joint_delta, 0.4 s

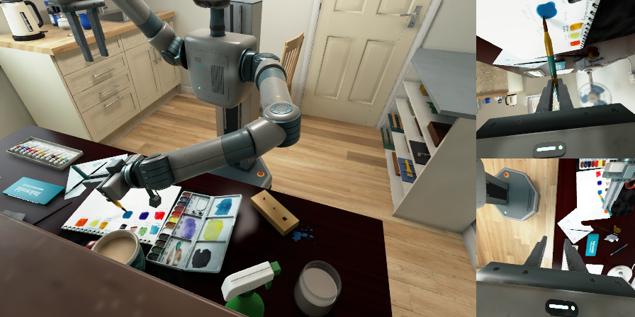R joints 149 20 -123 84 -36 92 134, 540 -118 377, 0 0 -100, 100 8 0, 45. L joints 92 34 -98 74 -26 40 109, 776 35 120, 20 -89 -40, 98 22 0, 13. Torso joints 489. Base. Camera 994 623 610, -67 -37 -64, -49 87 1

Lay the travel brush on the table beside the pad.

R500500500501500500500500 L535504475524487497536487 B500500500
